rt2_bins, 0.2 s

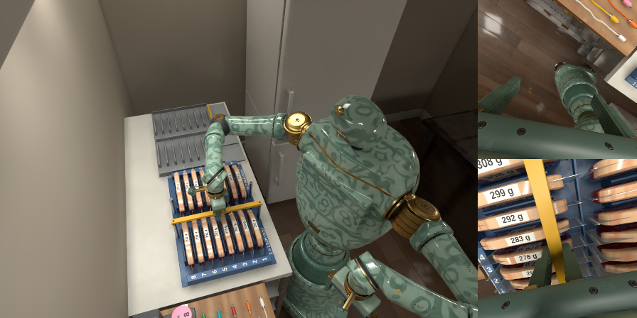R 424 -252 126, 0 0 -100, -35 -94 0, 17. L 343 276 245, 0 0 -100, 0 -100 0, 110. Base. Camera 747 346 1131, -40 -56 -72, -81 58 0

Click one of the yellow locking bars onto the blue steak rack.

0 128 128 126 128 128 128 255 128 128 128 128 128 128 0 128 128 128
